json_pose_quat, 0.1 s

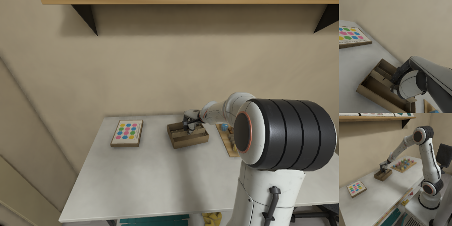R 678 8 75, 9 5 -99, 97 22 10, 0, tips 21 57 176, 34 76 178, 9 75 178, -14 61 80, -31 59 72. Base. Camera 28 152 699, 80 -4 -60, -5 -100 0
{"arm": {"position": [0.678, 0.008, 0.075], "rotation": [0.020, 0.622, 0.781, 0.050], "gripper": 0.000, "thumb": [0.021, 0.057, 0.176], "index": [0.034, 0.076, 0.178], "middle": [0.009, 0.075, 0.178], "ring": [-0.014, 0.061, 0.080], "little": [-0.031, 0.059, 0.072]}, "base": [0.000, 0.000, 0.000]}

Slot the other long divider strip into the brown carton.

{"arm": {"position": [0.680, 0.009, 0.074], "rotation": [0.016, 0.616, 0.786, 0.054], "thumb": [0.021, 0.065, 0.174], "index": [0.033, 0.071, 0.176], "middle": [0.009, 0.070, 0.176], "ring": [-0.014, 0.060, 0.079]}}
